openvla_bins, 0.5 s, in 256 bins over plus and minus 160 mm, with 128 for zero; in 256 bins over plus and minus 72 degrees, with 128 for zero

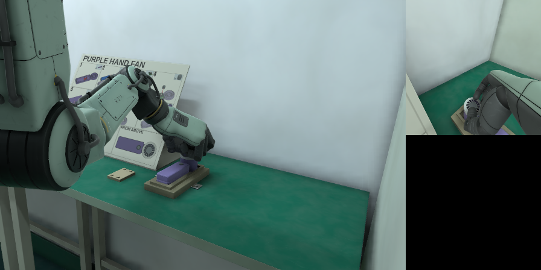R -36 50 857, 0 70 71, 100 7 -7, 10, tips 22 35 128, 24 77 130, 8 52 88, -13 48 79. Camera 368, 5 -95 -30

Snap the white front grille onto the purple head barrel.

128 141 131 128 128 128 29 128 126 129 128 132 129 128 128 129 128 128 129
